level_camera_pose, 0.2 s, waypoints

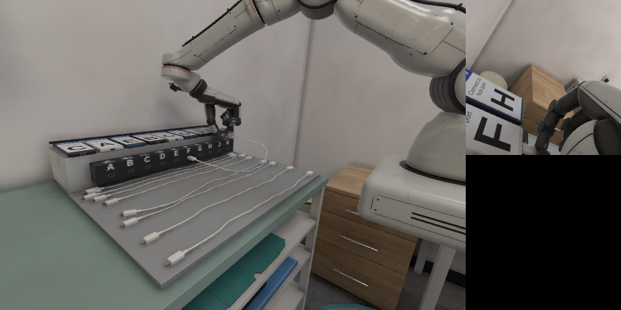R -14 155 825, 23 97 10, 80 -25 54, 0, tips 22 56 156, 31 71 157, 9 62 96, -14 59 85, -31 57 77. Base. Camera 254, 1 27 96, 100 -5 0
R496539456523597510580475554000t500500500i500500500m500500500r500500500l500500500 B500500500

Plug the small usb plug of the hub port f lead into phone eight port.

R495539457524597510580475555000t504506496i498493495
